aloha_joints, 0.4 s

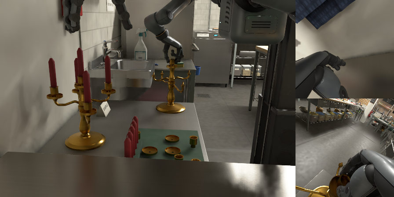R joints 65 91 -85 138 101 -99 -127, 311 -331 1062, 4 -20 -98, -98 -20 0, 21, tips 16 28 123, 25 65 124, 6 65 124, -13 40 59. L joints -15 76 31 126 57 -91 56, 461 490 1262, 0 0 -100, -82 -58 0, 96, tips 17 13 122, 29 -106 123, 6 -107 125, -18 -107 121. Torso joints 816. Base. Camera 321 1035 1280, 8 -95 -30, -100 -8 1
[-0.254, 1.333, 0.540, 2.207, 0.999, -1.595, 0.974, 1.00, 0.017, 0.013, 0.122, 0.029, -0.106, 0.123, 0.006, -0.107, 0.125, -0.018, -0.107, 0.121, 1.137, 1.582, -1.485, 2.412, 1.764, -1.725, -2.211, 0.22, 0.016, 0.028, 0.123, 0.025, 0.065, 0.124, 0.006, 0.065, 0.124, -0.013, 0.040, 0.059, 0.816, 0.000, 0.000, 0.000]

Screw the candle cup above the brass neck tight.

[-0.255, 1.331, 0.542, 2.209, 0.998, -1.596, 0.974, 1.00, 0.017, 0.013, 0.122, 0.029, -0.106, 0.123, 0.006, -0.107, 0.125, -0.018, -0.107, 0.121, 1.142, 1.674, -1.471, 2.240, 2.082, -1.526, -1.890, 0.06, 0.018, 0.040, 0.120, 0.025, 0.061, 0.123, 0.006, 0.060, 0.122, -0.013, 0.042, 0.056, 0.816, 0.000, 0.000, 0.000]
